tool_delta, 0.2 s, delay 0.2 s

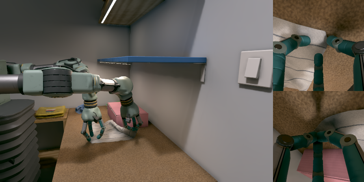R -7 331 812, 23 93 29, -84 4 54, 0, tips 0 -8 144, 6 0 141, -9 4 143. L -207 357 774, 3 100 4, -52 5 -85, 34, tips 0 25 147, 21 -12 147, -21 -12 146. Base. Camera 385, 0 17 99, 100 -1 0

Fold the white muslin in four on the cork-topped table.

R500500500500500500510t500516491i481492486m523488484 L501495506500500500501t500500500i500500500m500500500 B500500500
